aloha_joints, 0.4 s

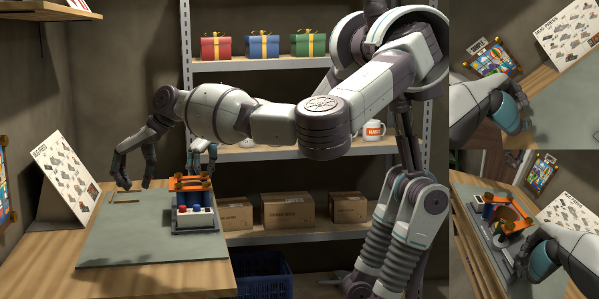R joints 24 48 -20 117 49 -68 3, 592 -263 110, 0 0 -100, 86 51 0, 19, tips 22 37 153, 33 76 155, 9 78 155. L joints 76 45 -68 96 47 -67 45, 796 192 218, 1 0 -100, -99 10 -1, 28, tips 21 -34 153, 34 -82 155, 10 -82 155. Torso joints 546. Base. Camera 656 1652 623, -7 -97 -22, -100 8 -3
[1.334, 0.780, -1.188, 1.676, 0.815, -1.176, 0.788, 0.23, 0.021, -0.034, 0.153, 0.034, -0.082, 0.155, 0.010, -0.082, 0.155, 0.427, 0.830, -0.349, 2.035, 0.851, -1.183, 0.056, 0.16, 0.022, 0.037, 0.153, 0.033, 0.076, 0.155, 0.009, 0.078, 0.155, 0.546, 0.000, 0.000, 0.000]

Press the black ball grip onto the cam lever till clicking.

[1.334, 0.780, -1.188, 1.676, 0.815, -1.176, 0.788, 0.24, 0.021, -0.034, 0.153, 0.034, -0.082, 0.155, 0.010, -0.082, 0.155, 0.427, 0.830, -0.349, 2.035, 0.851, -1.183, 0.056, 0.04, 0.022, 0.044, 0.153, 0.033, 0.066, 0.155, 0.009, 0.069, 0.155, 0.546, 0.000, 0.000, 0.000]
